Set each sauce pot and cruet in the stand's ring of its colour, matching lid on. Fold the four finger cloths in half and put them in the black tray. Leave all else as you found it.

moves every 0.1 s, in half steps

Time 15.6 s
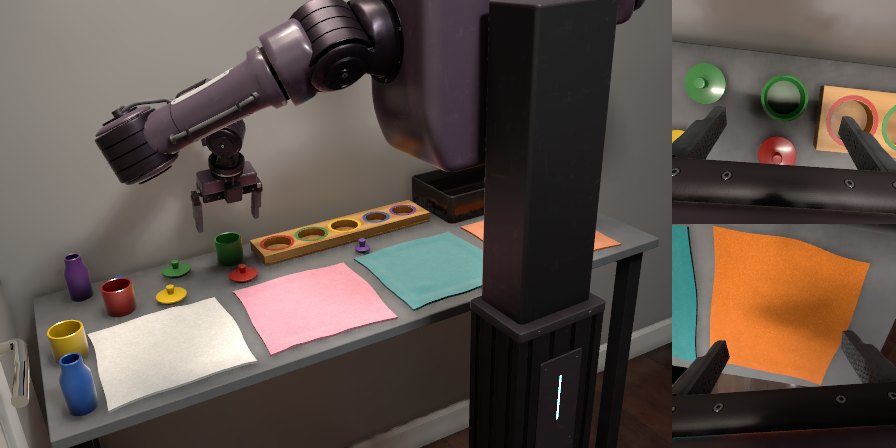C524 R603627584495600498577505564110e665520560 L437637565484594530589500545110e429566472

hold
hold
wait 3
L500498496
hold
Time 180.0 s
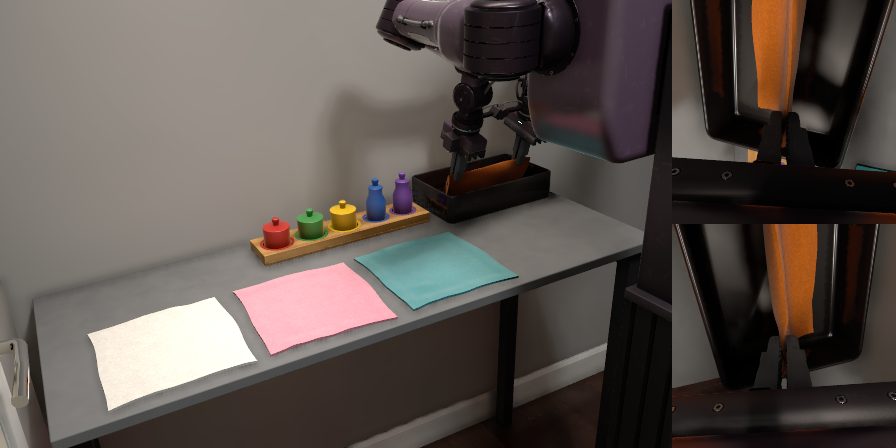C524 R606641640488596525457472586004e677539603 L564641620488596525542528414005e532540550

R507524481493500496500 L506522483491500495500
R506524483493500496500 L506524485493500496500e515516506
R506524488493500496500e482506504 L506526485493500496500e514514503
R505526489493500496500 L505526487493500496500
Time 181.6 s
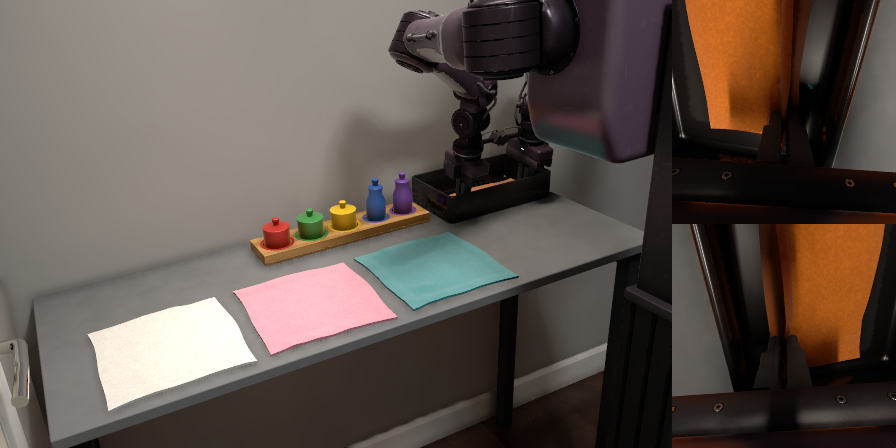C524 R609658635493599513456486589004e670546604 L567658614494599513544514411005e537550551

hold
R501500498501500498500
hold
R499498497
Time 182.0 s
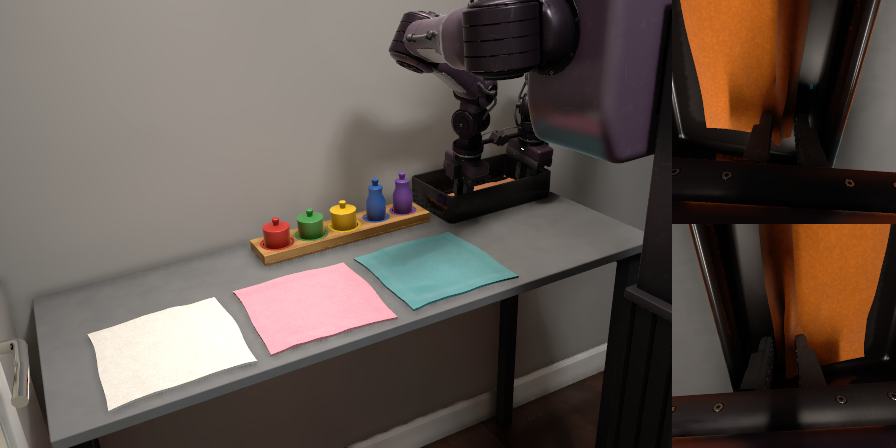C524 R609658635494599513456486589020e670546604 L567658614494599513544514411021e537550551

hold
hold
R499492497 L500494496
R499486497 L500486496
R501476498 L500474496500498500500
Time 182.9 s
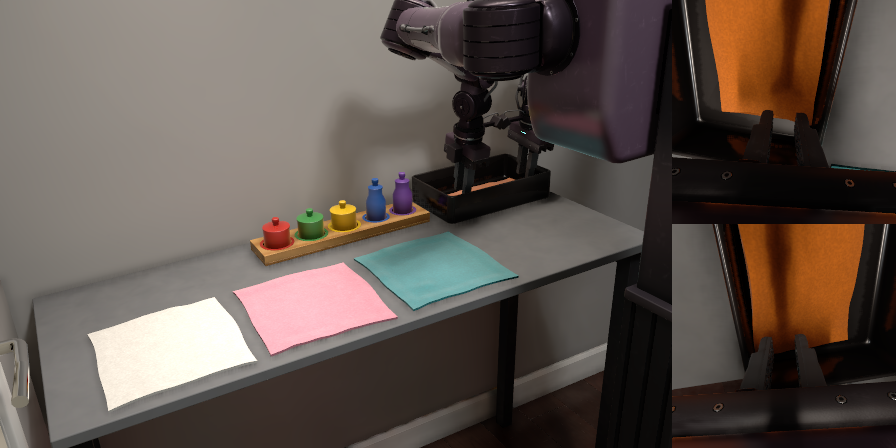C524 R609646634494599513456486589020e674541603 L568646613494599513544514411021e534544550

R500450491e507474499 L501452489e493468501
R501450489e508478497 L499452488
R501452489e511480497 L499452488
R499456488e504480497 L499456488
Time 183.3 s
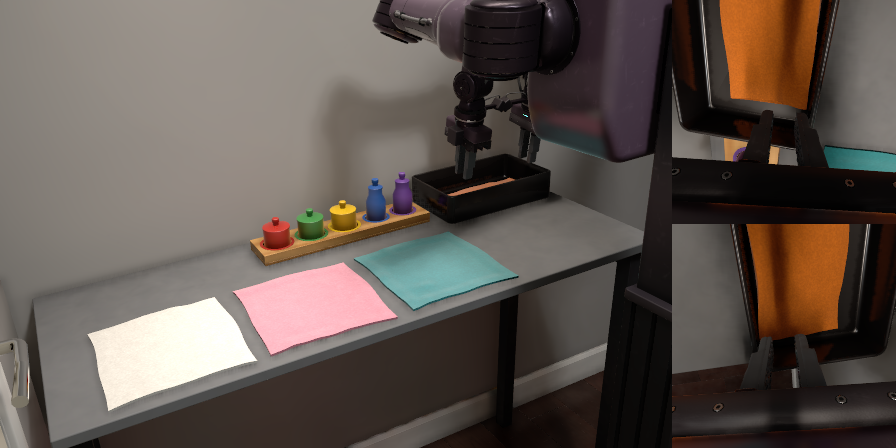C524 R609636632494599513456486589020e677535603 L568636611494599513544514411021e531536550

R498462490500502500500 L499462488
R500474491 L500472491
R499484493 L501482494
R500492496 L500494496
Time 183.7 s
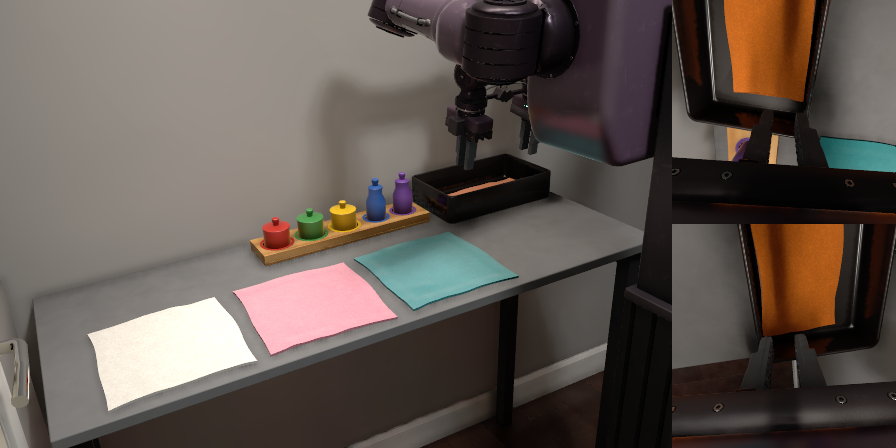C524 R609631631494599513457486589020e678533602 L568631610494599513544514411021e529534549

hold
hold
hold
R497498487498500499530 L497498487500500500530
R499496475 L497496476498500499500
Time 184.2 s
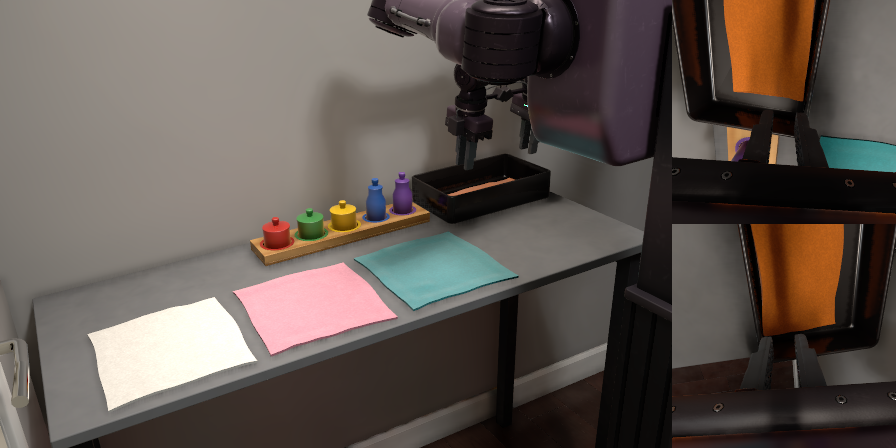C524 R609631630494599512457487589020e678532602 L568631610494599512544514411021e528533548

R497492458498498499500 L497492458496500498500
R494490441496498498500 L494490441496500498500e470486484
R491490426495500497500 L491490426496500498500
R484490418495500497500 L486492418495500497500
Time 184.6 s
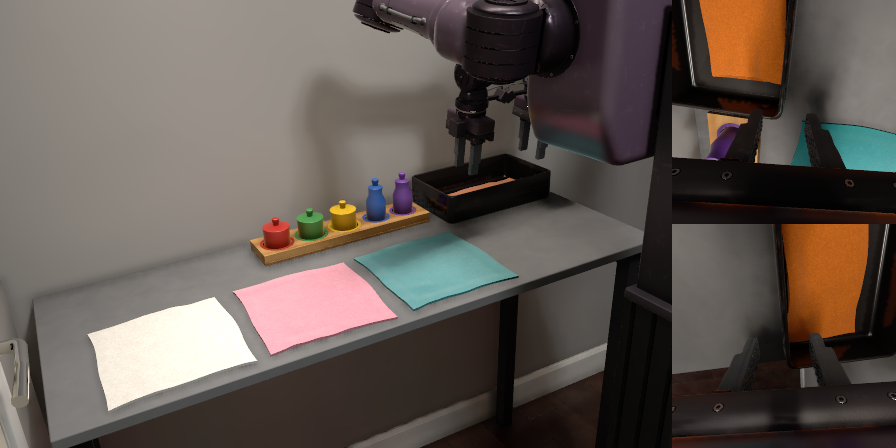C524 R608630619495599509456489589050e679532602 L567629598495599510544511411048e520531544

R478492417495500497500 L478494417493500496500
R472496418495500497500 L471496420495500497500
R466498422495500497500 L466498422495502497500
R461500424495500497500 L461500424494502499500
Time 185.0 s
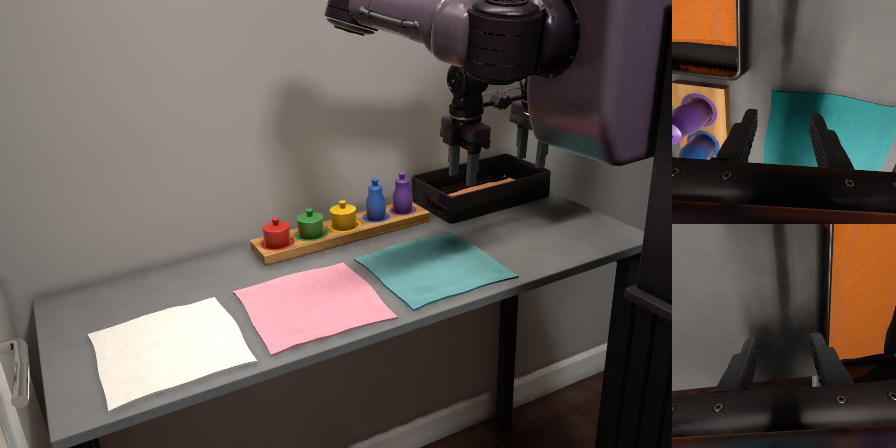C524 R603629603497600506456493589050e672533603 L562629582497600507544507411051e508530536

R457502426495500497500e438500511 L457502426494500499500
R456504428496500498500 L453504429
R453506429496500498500 L451506430496500498500
R451506430496500498500 L450506431496500498500e453498438
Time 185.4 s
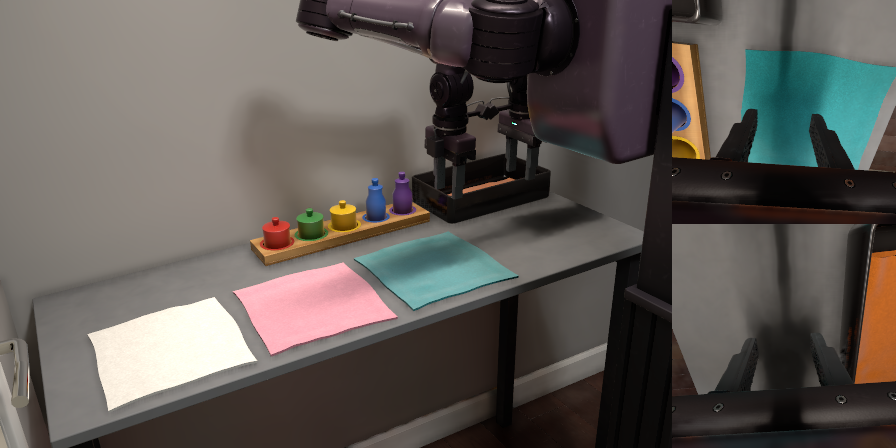C524 R592630585499600503456497590050e658534605 L551630565498600503544503410051e497530524

R446506434496500498500e415492495 L448506435496502498500e459496436
R447506437e413486489 L446508439
R443508439498500499500e418500485 L443510439498500499500
R442510441497502501500e424514481 L442510441
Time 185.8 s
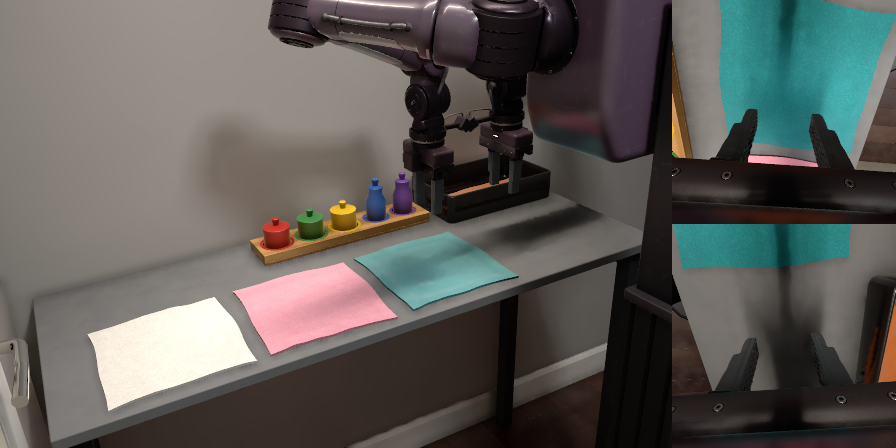C524 R580632571500600501456499590050e639533603 L538632551500600501544501410051e488530508

R441510445 L441510445497500501500
R442512448 L441512449497500501500
R449518456 L446518456
R455518466 L455518466
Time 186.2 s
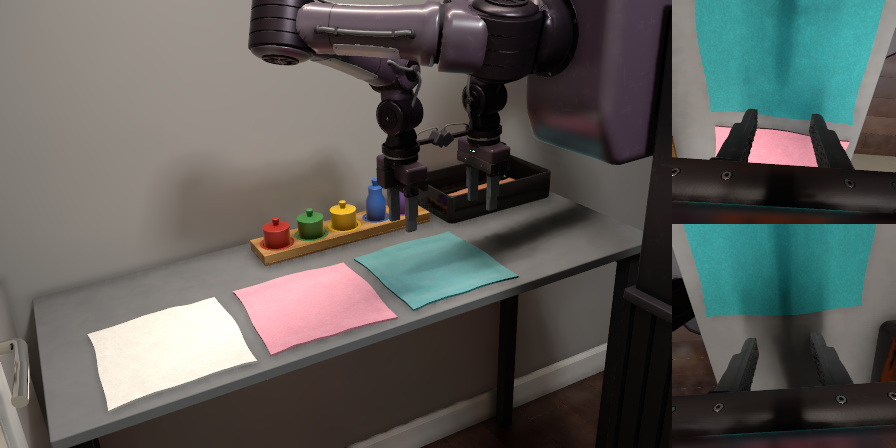C524 R567635560500600500456500590050e623538597 L525635540500600500543500410051e483532490

R469514477 L469514477e494520459
R484508487 L481508488e497518476
R493504496 L494504495
hold
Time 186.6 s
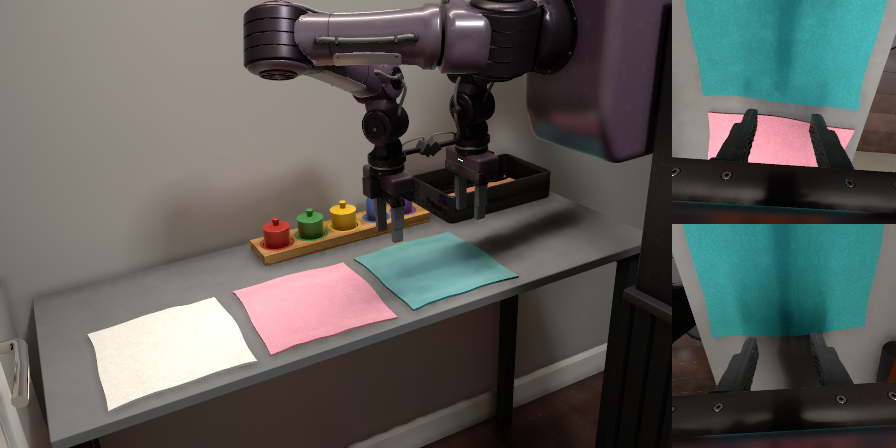C524 R561637557500600500456500590050e618539594 L520637536500600500544500410051e482535483

hold
hold
hold
R504498497
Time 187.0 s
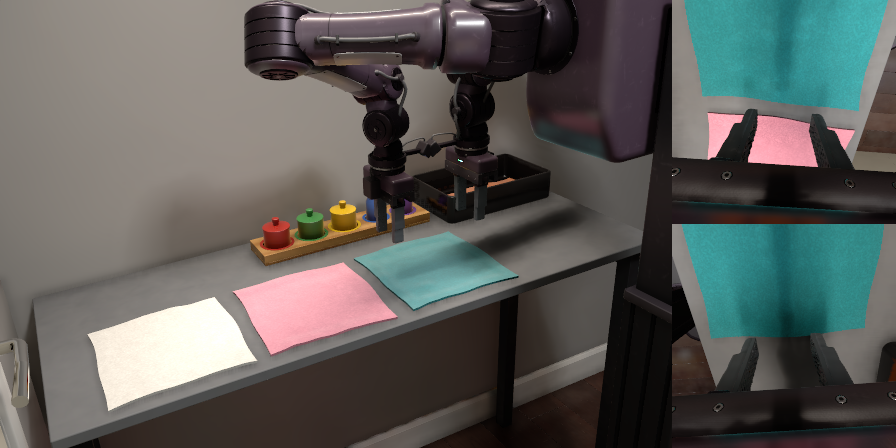C524 R561637557500600500456500590050e618539594 L520638536500600500544500410051e482535483

L504496500
hold
L504498500
hold
hold
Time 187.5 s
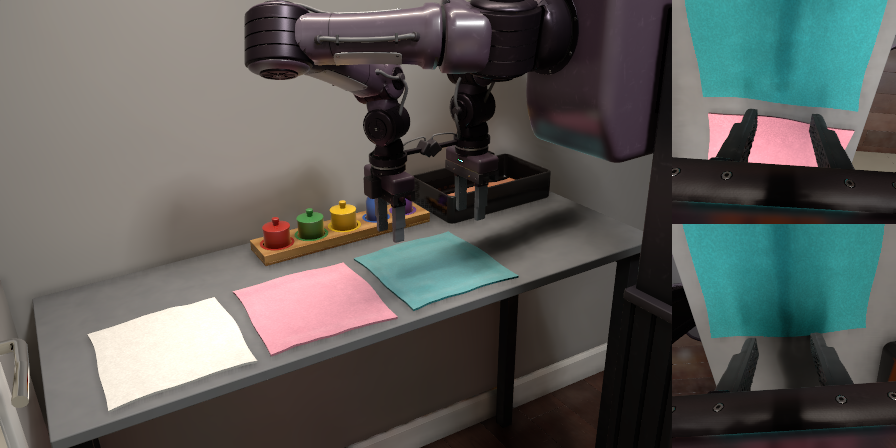C524 R561637557500600500456500590050e618539594 L520637537500600500543500410051e482535483

R502504501 L503504499
R502512501 L503512499
R504524500 L503524499
R504534500500498500500 L504534500
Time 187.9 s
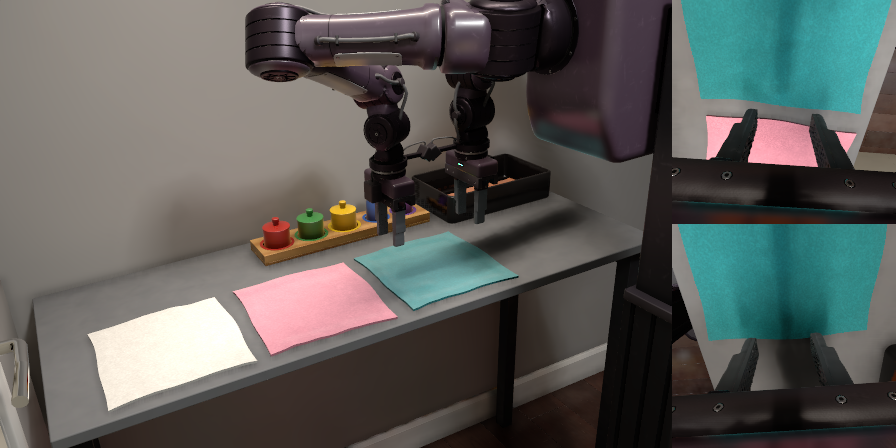C524 R562640557500600500456500590050e618541594 L520640537500600500544500410051e482536485

R504542502 L504542500
R504548502 L503548499
R504552500500500500500 L504550497501498498500e503532508
R504550500e491526491 L503548499e503534508
